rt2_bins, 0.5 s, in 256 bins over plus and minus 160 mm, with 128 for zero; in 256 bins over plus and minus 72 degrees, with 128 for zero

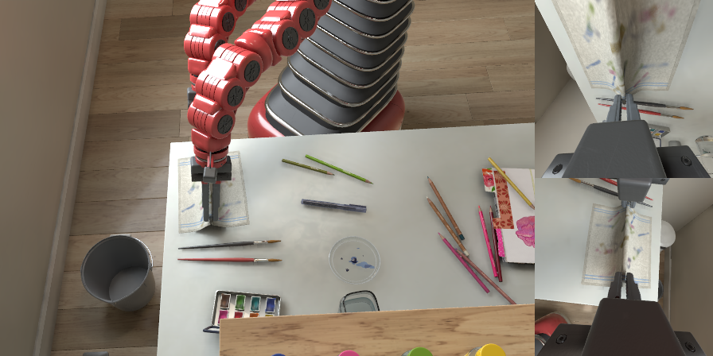R 635 133 49, 48 33 -81, 74 -65 17, 7. L 747 263 42, 41 24 -88, -75 64 -17, 8. Camera 1017 752 1110, -34 -37 -86, -68 73 -5

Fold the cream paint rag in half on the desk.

0 155 104 169 106 105 130 236 156 104 170 107 105 131 233
